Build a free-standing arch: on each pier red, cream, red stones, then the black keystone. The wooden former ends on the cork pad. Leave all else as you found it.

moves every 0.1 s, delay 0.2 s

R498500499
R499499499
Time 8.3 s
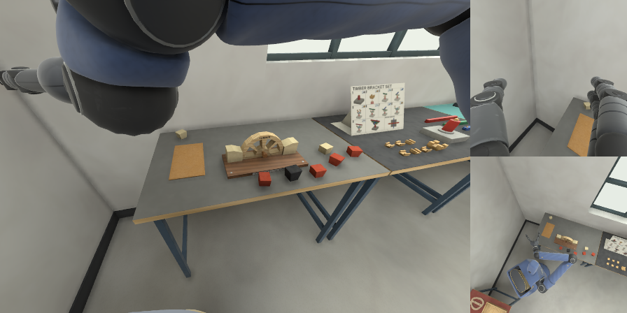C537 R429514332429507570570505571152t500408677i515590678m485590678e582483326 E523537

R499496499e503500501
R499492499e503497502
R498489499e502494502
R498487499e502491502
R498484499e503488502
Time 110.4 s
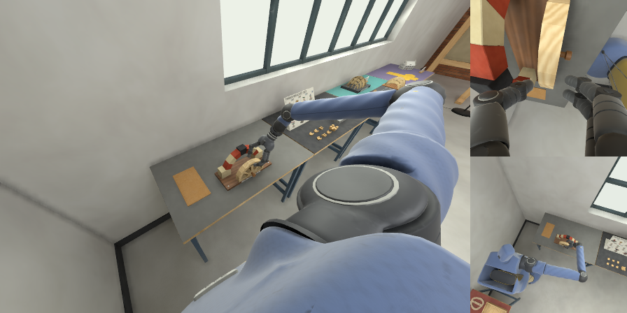C546 R527683420448583480556516419054t500461677i515538678m485538678e639557366 E460545

R497510499501501500500t500505500i500494500
R497507499t500505500i500494500m500495500
R498504498t500505500i500494500m500496500
Rt500505500i500494500m500496500
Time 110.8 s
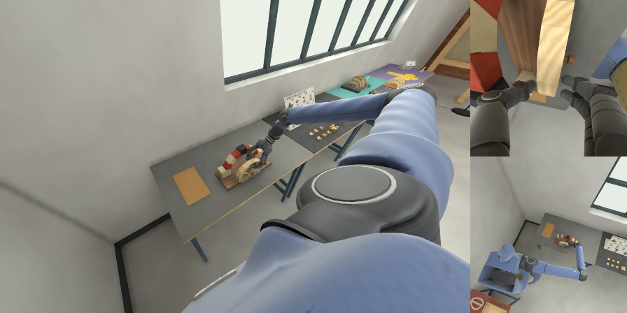C546 R525688420447583481556516419043t500467677i515531678m485533678e638560367 E460545

Rt500501500i500494500m500496500
Rt500499500i500499500m500496500
Rm500496500
Rm500496500
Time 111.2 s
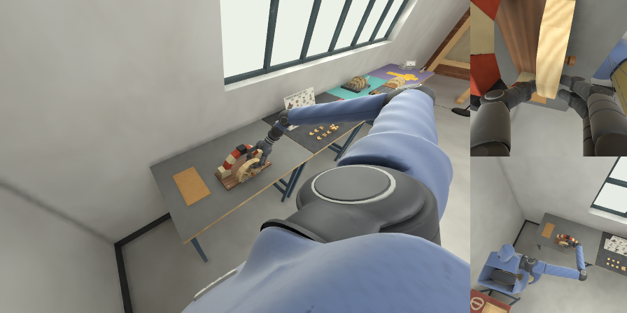C546 R525689419447583481556516418037t500469677i515527679m485528678e638560368 E460545

Rm500496500
Rm500496500
Rm500496500
Rt500504499i500496499m500498500
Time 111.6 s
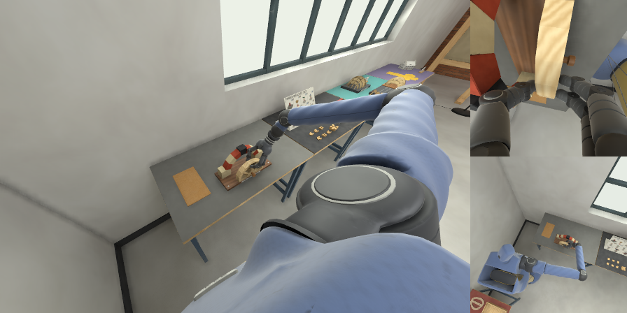C546 R525689419447583481556516418036t500467677i515527679m485524678e638560368 E460545

Rt500513496i500490497m500493497
Rt500521493i500484495m500487495
R500493497t500522492i500484494m500485494
R501485496t500521493i500483495m500484495
R502476494m500483494
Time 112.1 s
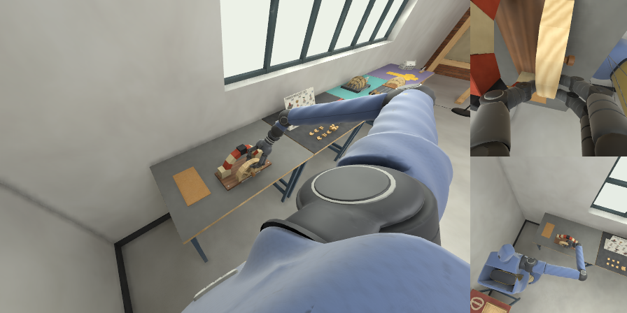C546 R525688419447583481556516418031t500471676i515525678m485523678e638560367 E460545

R501470491500501500500i500484495
R498462488500504500500
R492457486500508500500
R484458484500513500500
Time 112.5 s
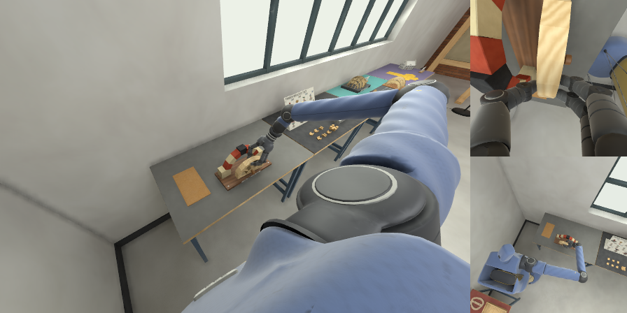C546 R525676416447583483553516417030t500471676i515525678m485523678e643554362 E460545

R476462484499517501500e512492486
R468469485499518501500
R461476487500519501500
R457484487500519500500
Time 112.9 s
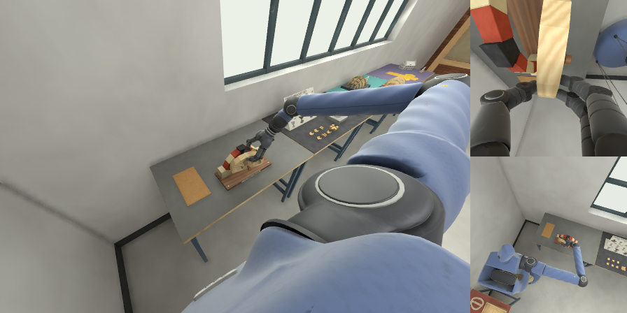C546 R515660411444583495532516407030t500471676i515525678m485523678e647549357 E460545

R456491488500519500500
R455495489500519501500
R455498490500518501500
R454502491500518501500
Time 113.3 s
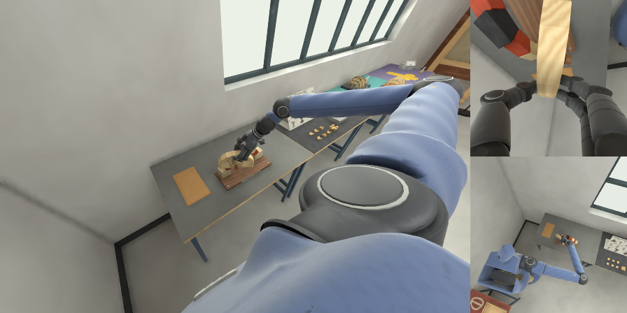C546 R495656407446583512503516401030t500471676i515525678m485523678e641554364 E460545

R454505492500519500500
R455506492500519500500e457523534
R455508492500519500500
R456510493500518500500
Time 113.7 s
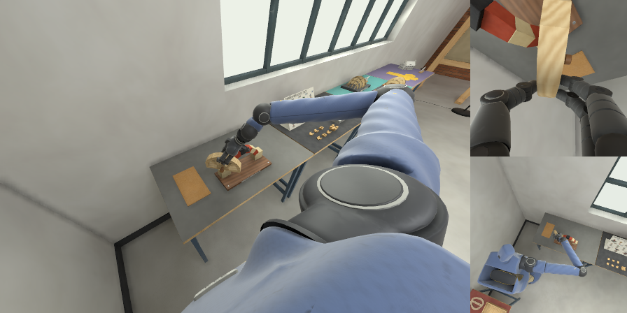C546 R476659404451583526475515404030t500471676i515525678m485523678e625565379 E460545

R457511493500518500500
R459511494501518500500
R460513494501517499500
R461514494500517499500e429520524
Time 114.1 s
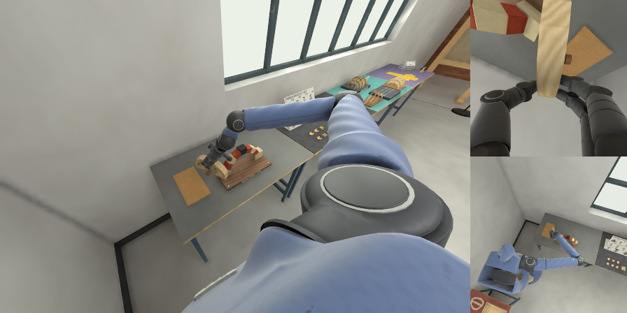C546 R457665402459583539450515415030t500471676i515525678m485523678e598577393 E460545

R462515495500517500500e425507521
R463515496500517499500e424504519
R464516495500516499500e423504513
R466518495500515499500e424493510
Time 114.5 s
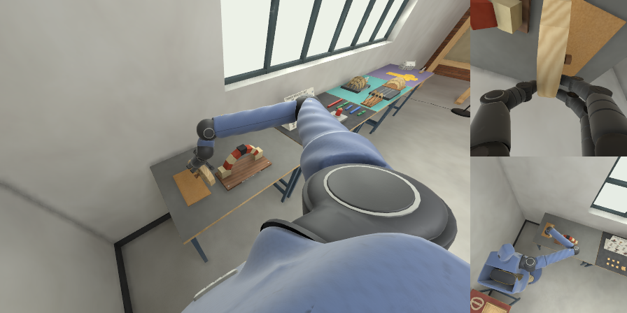C546 R441672401470583547430515430030t500471676i515525678m485523678e565583403 E460545

R469519496500512499500e434484508
R474518497501508499500e446484504
R482516498500504499500e463485501
R490512498500502500500e479486501
